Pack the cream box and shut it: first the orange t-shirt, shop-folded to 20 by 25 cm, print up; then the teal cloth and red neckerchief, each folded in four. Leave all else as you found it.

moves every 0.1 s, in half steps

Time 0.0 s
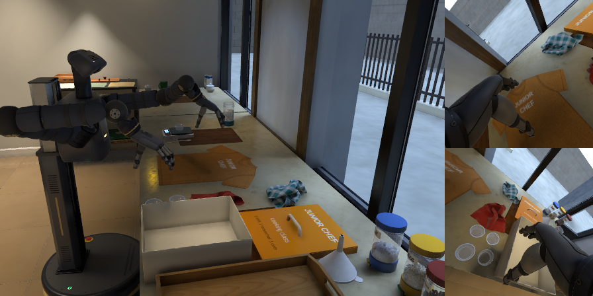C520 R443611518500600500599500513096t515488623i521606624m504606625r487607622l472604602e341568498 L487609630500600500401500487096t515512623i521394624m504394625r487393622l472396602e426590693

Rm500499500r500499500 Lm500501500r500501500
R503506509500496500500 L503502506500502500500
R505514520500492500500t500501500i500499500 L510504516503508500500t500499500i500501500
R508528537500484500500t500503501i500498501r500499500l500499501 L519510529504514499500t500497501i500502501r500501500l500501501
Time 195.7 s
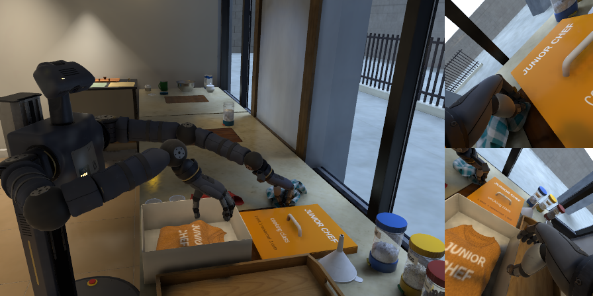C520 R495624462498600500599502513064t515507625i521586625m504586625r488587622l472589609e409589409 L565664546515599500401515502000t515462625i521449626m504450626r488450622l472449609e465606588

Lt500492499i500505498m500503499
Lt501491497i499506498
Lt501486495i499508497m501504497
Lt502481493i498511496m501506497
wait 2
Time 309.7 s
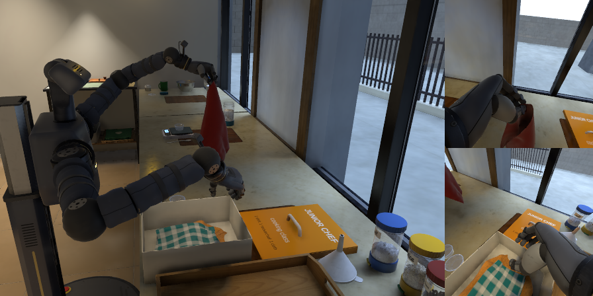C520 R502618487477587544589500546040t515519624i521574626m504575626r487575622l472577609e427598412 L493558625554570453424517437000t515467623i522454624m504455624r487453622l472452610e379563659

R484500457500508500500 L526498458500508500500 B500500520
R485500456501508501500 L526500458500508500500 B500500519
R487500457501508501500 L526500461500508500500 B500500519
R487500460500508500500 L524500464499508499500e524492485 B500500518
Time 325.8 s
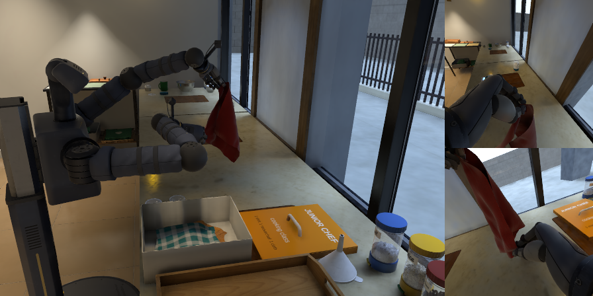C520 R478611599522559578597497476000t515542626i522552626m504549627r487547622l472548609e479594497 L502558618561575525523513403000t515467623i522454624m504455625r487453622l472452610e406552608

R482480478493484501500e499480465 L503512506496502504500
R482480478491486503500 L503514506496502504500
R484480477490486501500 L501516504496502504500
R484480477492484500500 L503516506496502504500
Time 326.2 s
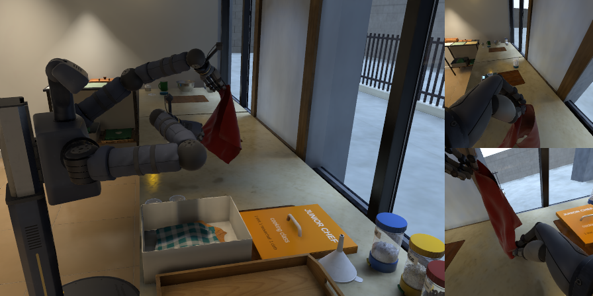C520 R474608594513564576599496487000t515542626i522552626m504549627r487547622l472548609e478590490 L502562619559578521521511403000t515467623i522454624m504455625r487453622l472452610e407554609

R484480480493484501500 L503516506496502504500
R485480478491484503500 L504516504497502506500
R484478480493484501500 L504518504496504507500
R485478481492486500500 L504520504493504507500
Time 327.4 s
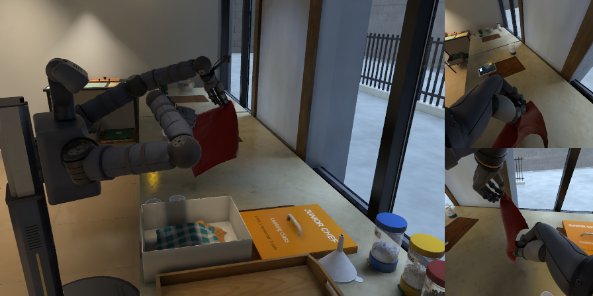C520 R465594582491575565599498516000t515542626i522552626m504549627r487547622l472548609e475581475 L504578622548588505513499401000t515467623i522454624m504455625r487453622l472452610e410561613

R489474486494488500500 L504536507493504510500
R490476487494488500500 L504534504493502507500
R492482491496492501500 L503526503496502504500
R493486496496494501500 L501518504497502503500
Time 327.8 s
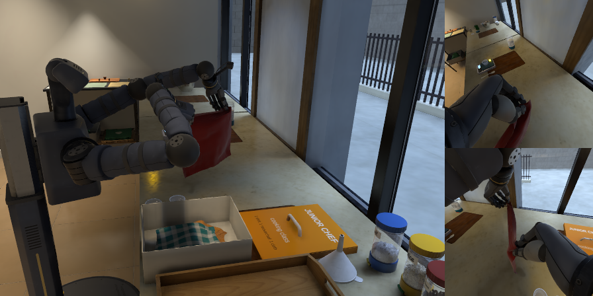C520 R462589578485578561597499525000t515543626i522552626m504549627r487547622l472548609e474579472 L505585623542591499511494401000t515467623i522454624m504455624r487453622l472452610e412565614

L500510503
R499498499
hold
hold
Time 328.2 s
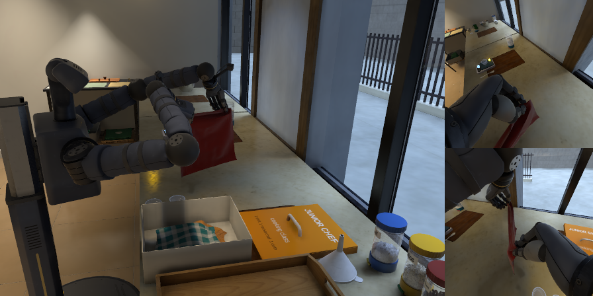C520 R462587578484579560596500526000t515543626i523552626m504549627r487547622l472548609e474579473 L505587623541591498510493401000t515467623i522454624m504456624r487453622l472452610e412566615

hold
hold
hold
hold
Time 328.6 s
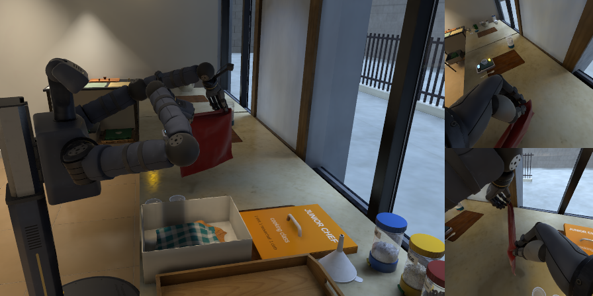C520 R462587578484579560596500526000t515543626i523552626m504549627r487547622l472548609e474579472 L505587623541591498510493401000t515467623i522454624m504456624r487453622l472452610e412565615

hold
hold
hold
hold
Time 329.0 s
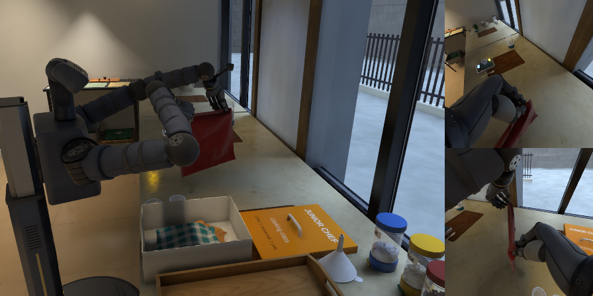C520 R462587578484579560596500526000t515543626i523552626m504549627r487547622l472548609e474579472 L505587623541591498510493401000t515467623i522454624m504456624r487453622l472452610e412565615

hold
hold
hold
hold
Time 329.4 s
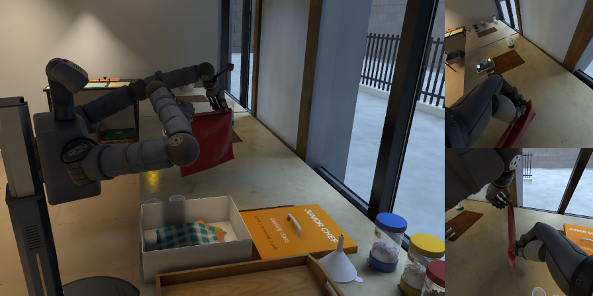C520 R462587578484579560596500526000t515543626i523552626m504549627r487547622l472548609e474579472 L505587623541591498510493401000t515467623i522454624m504456624r487453622l472452610e412565615

hold
hold
hold
hold
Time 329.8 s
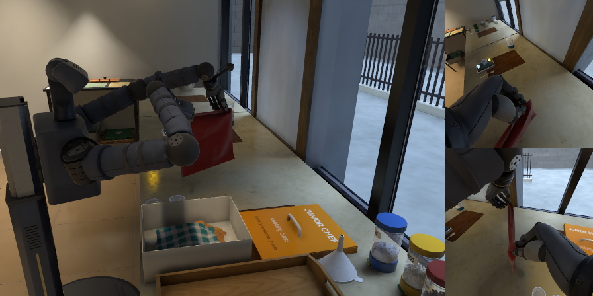C520 R462587578484579560596500526000t515543626i523552626m504549627r487547622l472548609e474579473 L505587623541591498510493401000t515467623i522454624m504456624r487453622l472452610e412565615

hold
hold
hold
hold
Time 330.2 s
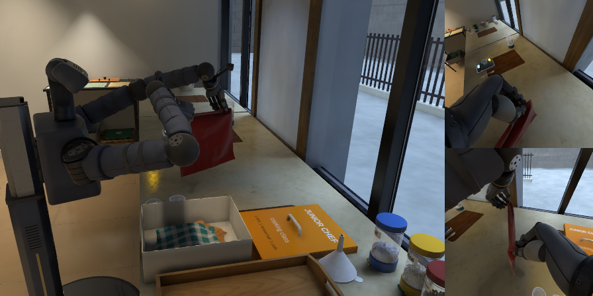C520 R462587578484579560596500526000t515543626i523552626m504549627r487547622l472548609e474579473 L505587623541591498510493401000t515467623i522454624m504456624r487453622l472452610e412565615

hold
hold
hold
hold
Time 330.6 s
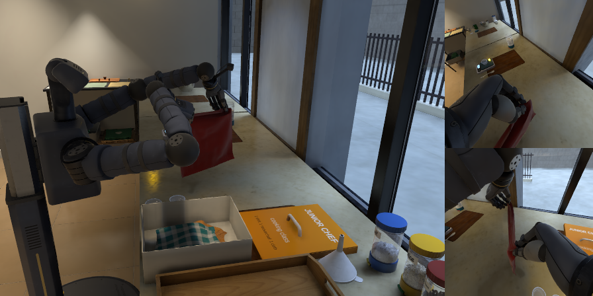C520 R462587578484579560596500526000t515543626i523552626m504549627r487547622l472548609e474579473 L505587623541591498510493401000t515467623i522454624m504456624r487453622l472452610e412565615

hold
R499508499 L503510500
R500518497 L503520500
R500528497 L504530499e500506508
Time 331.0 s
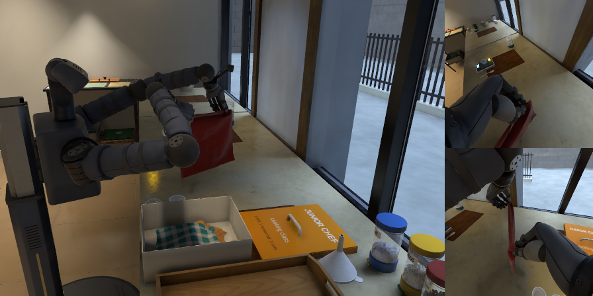C520 R462589578484579560596500526000t515543626i523553626m504549627r487547622l472548609e474580472 L505589623541591498510493401000t515467623i522454624m504456624r487453622l472452610e412566615

R500536497 L504536499
R500540497 L501542499
R500542497 L503544500501500501500
R500540497 L501540501
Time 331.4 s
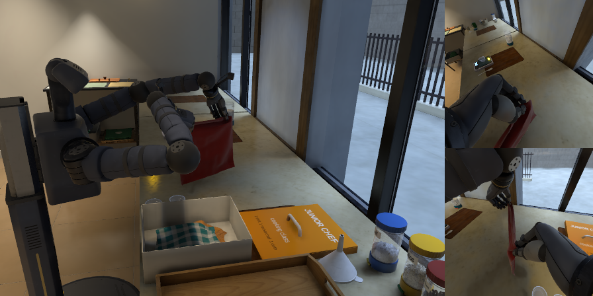C520 R462597577484579560596500526000t515543626i523553626m504549627r487547622l472548609e475584470 L506597623541591498510494401000t515467623i522454624m504456624r487453622l472452610e412569618

R499536499 L501536501
R497530500500498500500 L499532501
R494526503 L496526504503500500500
R486522511e504502510 L487522515
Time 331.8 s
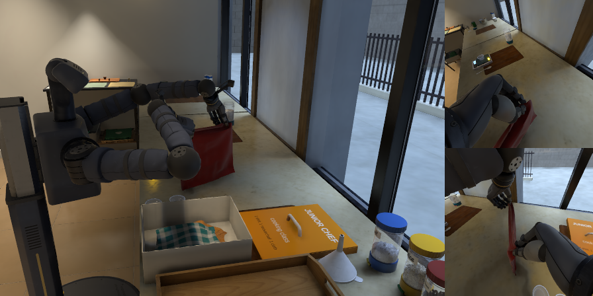C520 R462604577483579559596500527000t515543626i523553626m504549627r487547622l472548609e475588470 L506604622541591498510494401000t515467623i522454624m504456624r487453622l472452610e412572621

R477518522503498500500e505498526 L477518525
R468516530 L470516532
R465516533 L467516535503500500500e473496545
R470518529501498501500 L471518530
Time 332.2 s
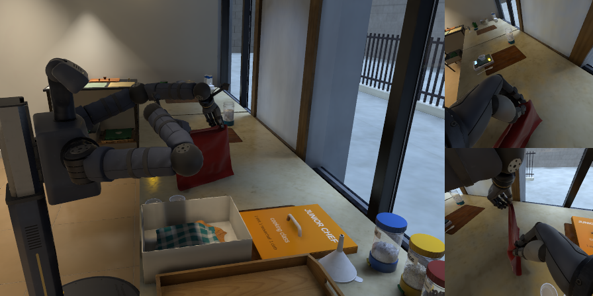C520 R456608583483578560596500528000t515543626i523553626m504549627r487547622l472548609e477588477 L500608628541591500509496401000t515467623i522454624m504456624r487453622l472452610e407572630

R474520525 L475520526503498503500
R474524522503498500500 L477524525
R474526522 L477526525503498503500
R474526522 L477526525503498503500
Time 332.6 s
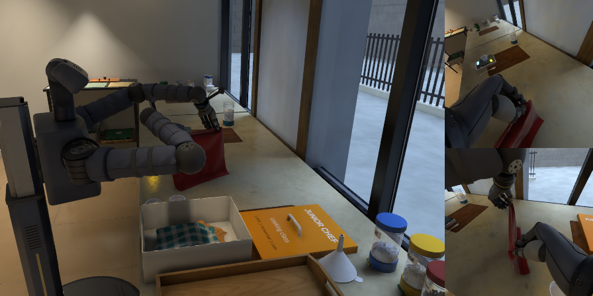C520 R451613588482577561596500529000t515543626i523553626m504549627r487547622l472548609e478590485 L495613634539592502510498401000t515467623i522454624m504456624r487453622l472452610e403574637

R475526523500498500500 L477526525
R477528522 L478528524503498503500
R475528521501498501500e502510531 L478528524501498504500
R475528521503496500500e499510531 L478528524501498504500
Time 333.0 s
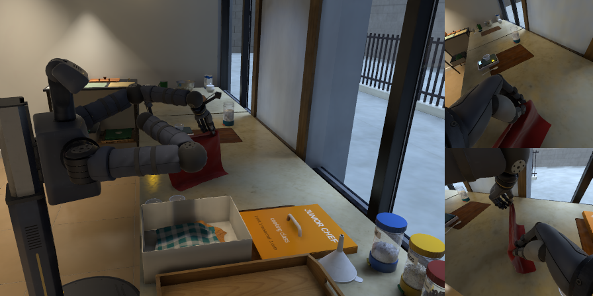C520 R446619593481577561596500530000t515543626i523553626m504549627r487547622l472548609e479592492 L490619638537593503511499401000t515467623i522454624m504456624r487453622l472452610e400576642

R475526521503496500500e499514531 L478526524503498503500
R475528521e499516534 L478526524
R477528522503498500500e501516530 L478528524503500503500
R477528522504498502500 L478530524503498503500
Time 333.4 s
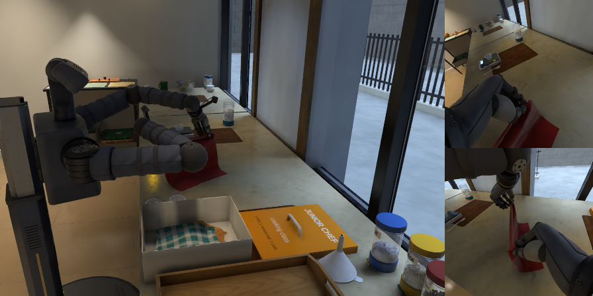C520 R441624598480576562595499531000t515543626i523553626m504549627r487547622l472548609e479595499 L485624643536593505512501401000t515467623i522454624m504456624r487453622l472452610e397578646

R475528521 L481528521503498503500e487508515
R478526518501496501500 L481524521e488502514
R480524516 L484522518501500501500
R484518512503498500500 L487518515501498501500
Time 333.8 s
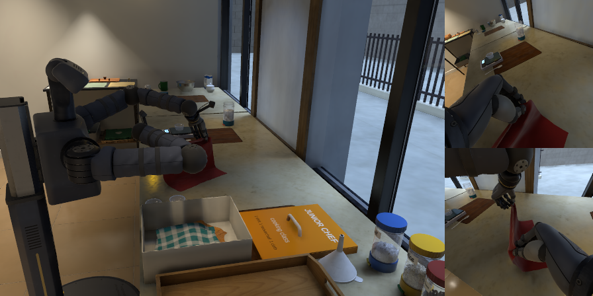C520 R437630602478575563594500533000t515543626i523553626m504549627r487547622l472548609e478599504 L481630647534594506513502401000t515467623i522454624m504456624r487453622l472452610e394579650

R488514508 L491514511
R493508504 L496508507501500501500
hold
hold
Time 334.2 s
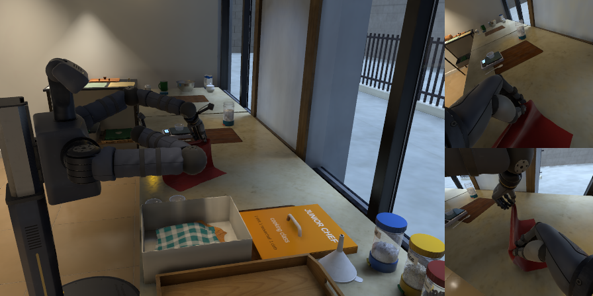C520 R436632603478574563594499533000t515543626i523553626m504549627r487547622l472548609e478601506 L480632648533594507513503401000t515467623i522454624m504456624r487453622l472452610e393580650

hold
R502504496 L504504499
R504508493497500500500 L507508496
R509514489496500501500 L510514490501500501500
R513520488494500500500 L513518488
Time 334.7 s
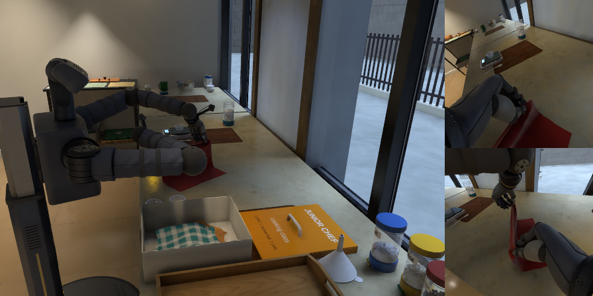C520 R437633602478575562595500533000t515543626i523553626m504549627r487547622l472548609e478602505 L481634647533594507513503401000t515467623i522454624m504456624r487453622l472452610e395581650

R515524483494500500500 L514524486501500501500
R517526483493500501500 L517526486501500501500
R517526483493500501500 L519526485503500503500
R517526483493502501500 L517526483
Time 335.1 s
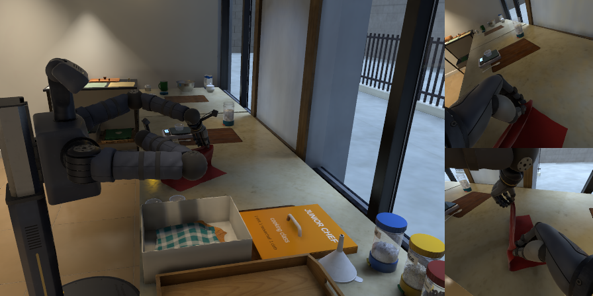C520 R441639599478578559595502532000t515543626i523553626m504549627r487547622l472548609e478604500 L484639644531595508513504401000t515467623i522454624m504456624r487453622l472452610e399584646

R516526482494502500500 L517526483501500501500
R516528482494500500500e502502476 L516526485501502501500
R517528483493500501500 L516526485501502501500
R519526482492502500500 L517526483501500501500
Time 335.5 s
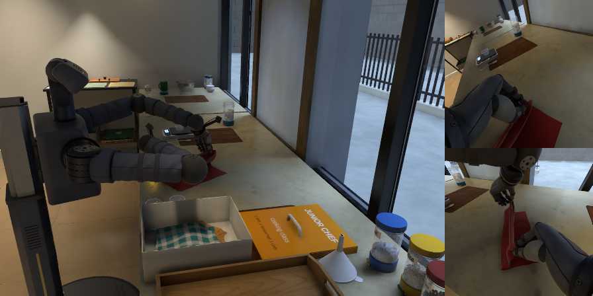C520 R444644596479580556595504531000t515543626i523553626m504549627r487547622l472548609e479605496 L487644641530595509512505401000t515467623i522454624m504456624r487453622l472452610e403587642

R519526482492502500500 L517528483501500501500
R517526483493502501500 L516526485501500501500e518508478
R517526483493500501500 L516524485503500503500
R517526483494500500500 L517524483
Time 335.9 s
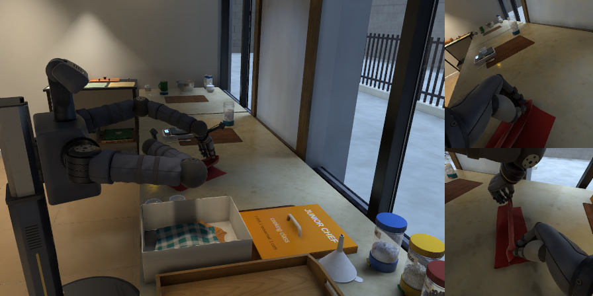C520 R448650592479583551595506530000t515543626i523553626m504549627r487547622l472548609e479606492 L491650637528595510511507401000t515467623i522454624m504456624r487453622l472452610e408590637

R517526483494502500500 L517528483501502501500
R517526483493502501500 L516528485501502501500
R517526483492502500500 L516526485
R517526483493502498500 L516524485501500501500
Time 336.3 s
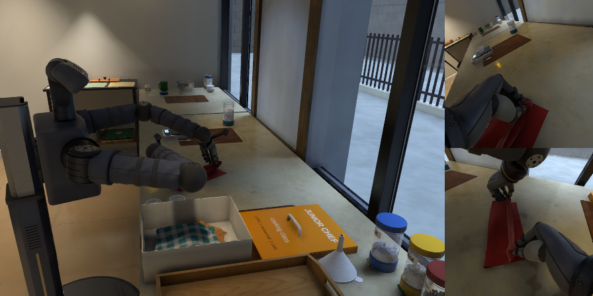C520 R452656588479586547596508528000t515543626i523553626m504549627r487547622l472548609e479608488 L495656634527596510511508401000t515467623i522454624m504456624r487453622l472452610e411595632

R517524483494500500500e499496484 L516522485
R514520486496500501500e499494487 L512522486501500501500
R510514490496500501500e499502490 L510516490
R507510493e497506494 L507512493501502501500
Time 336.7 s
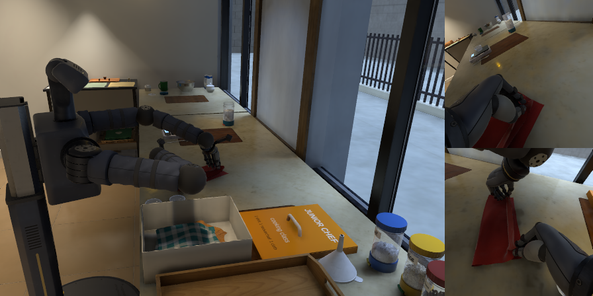C520 R455661585479587544596509528000t515543626i523553626m504549627r487547622l472548609e478608486 L498661631526596511510509401000t515467623i522454624m504456624r487453622l472452610e414598627

R504506496499502499500 L504506496
L501502499500500500500
hold
hold
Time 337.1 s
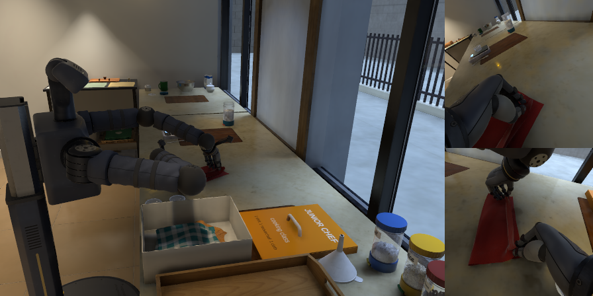C520 R456662584480588544596509527000t515543626i523553626m504549627r487547622l472548609e478609485 L498661631525596511510509401000t515467623i522454624m504456624r487453622l472452610e415599626

hold
R501500499 L503500497501500501500
R503500497497498500500 L506500494503500503500
R504498496 L509500489506500503500
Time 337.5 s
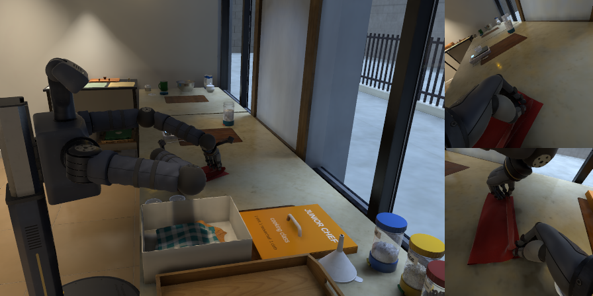C520 R456662584480588542596509527000t515543626i523553626m504549627r487547622l472548609e478608485 L499661630524596513510511401000t515467623i522454624m504456624r487453622l472452610e415599625

R503498494 L512498489507500502500
R503500494497500500500e500500494 L514498486508500503500e514518468
R503500494e500494500 L514500486508498506500e512524461
R504500496497500500500e500494500 L514502486508498506500e512522458
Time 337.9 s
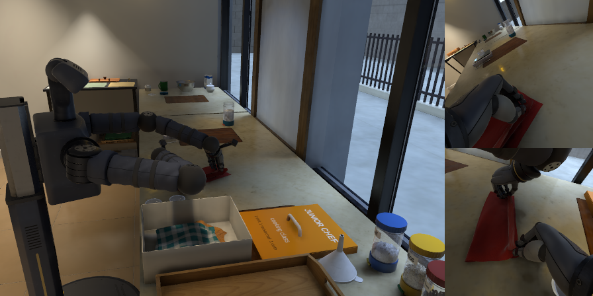C520 R457662583480589541596509527000t515543626i523553626m504549627r487547622l472548609e478608484 L502661627521596518510516402000t515467623i522454624m504456624r487453622l472452610e418602618

R506498494 L513500488507500504500e514518462
R504498496499500499500 L510498490506500503500e508512470
R502498496 L506500494504500502500e506512480
L503498497
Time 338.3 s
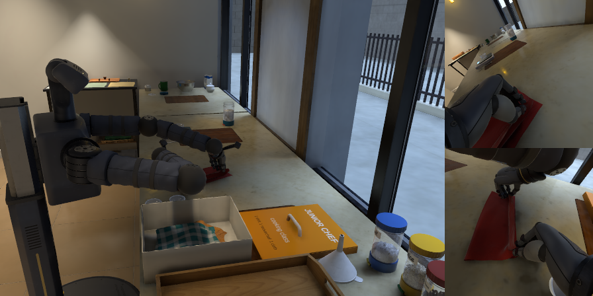C520 R458661582480589540596509527000t515543626i523553626m504549627r487547622l472548609e478607484 L503661626519596522510520403000t515467623i522454624m504456624r487453622l472452610e420605612

hold
hold
hold
R499494501 L500494503499500499500
R497486503503500500500 L498486504497502497500
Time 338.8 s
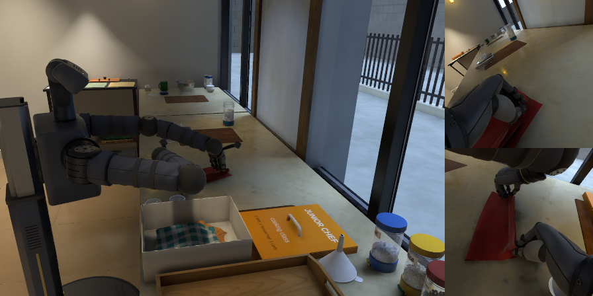C520 R458661582480589541596509527000t515543626i523553626m504549627r487547622l472548609e478607484 L504660626519596521509520402000t515467623i522454624m504456624r487453622l472452610e420605612

R494476506506500500500 L497476506494502494500e492498532
R491468508508500500500 L494470508493502493500e485498542
R491464511508500500500 L493468513490502493500e485492545
R488464514511500500500 L493466515490504493500
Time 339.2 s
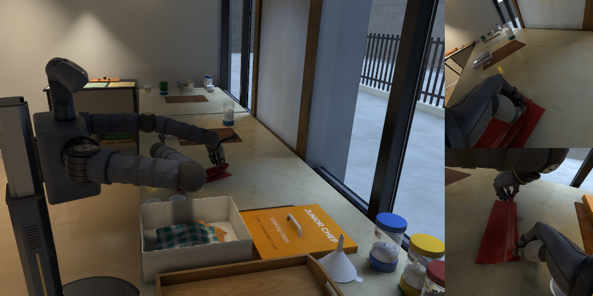C520 R457654584480587546596507527000t515543626i523553626m504549627r487547622l472548609e478605484 L502654627524596515508514401000t515467623i522454624m504456624r487453622l472452610e418603620

R485466517510502499500 L491468517492504494500
R485464519510502499500 L490466518494502494500
R481466524508500500500 L484470521496502496500
R480468525507500499500 L484470524496502496500
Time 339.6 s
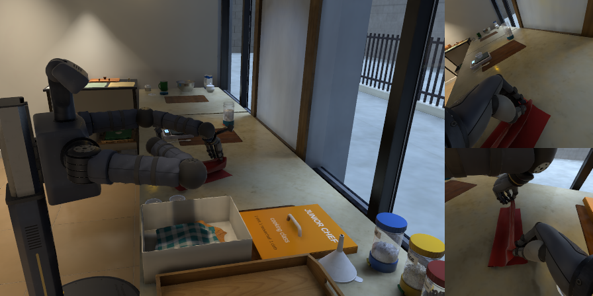C520 R453646589481583552596505527000t515543626i523553626m504549627r487547622l472548609e479604487 L500647631528595511506510401000t515467623i522454624m504456624r487453622l472452610e414600629

R478468526509502497500e502486534 L482472525496502496500
R478472526510502499500 L481476526496502496500
R477474528508500500500 L480478528496502496500
R477476528507502499500 L481478526496504496500
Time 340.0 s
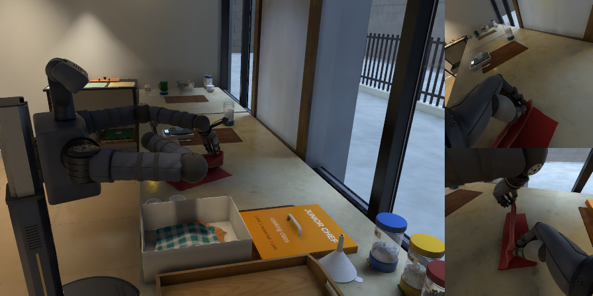C520 R449640595482580557597503526000t515543626i523553626m504549627r487547622l472548609e479602494 L496642636531595508505506400000t515467623i522454624m504456624r487453622l472452610e408598637

R477478528507502499500 L482480528496502496500
R475480529507500499500 L482482528497502497500
R475482532507500499500e495494541 L481484526e474486528
R475484532506502500500e496490542 L482486525499502499500
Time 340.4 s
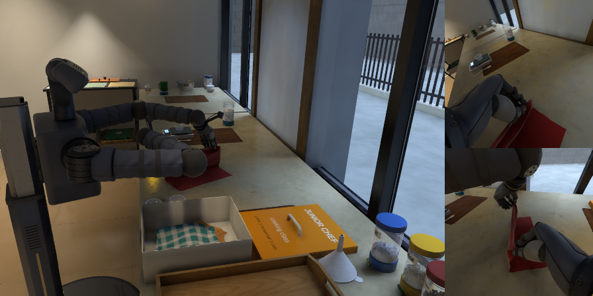C520 R444636601484578561597501525000t515543626i523553626m504549627r487547622l472548609e478602503 L493639641533594506504505400000t515467623i522454624m504456624r487453622l472452610e403595644

R475486529506502500500 L482488525
R478488526506502500500 L484492524499500499500
R481492521 L487494518
R486496514503500500500 L493496513
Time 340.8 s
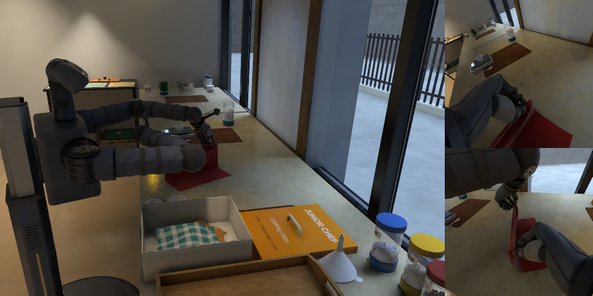C520 R440634607485576564597500523000t515543626i523553626m504549627r487547622l472548609e477601511 L489637646534594505503504400000t515467623i522454624m504456624r487453622l472452610e399595648

R493498507 L496498507
L500500503
hold
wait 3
R502504496 L503506497
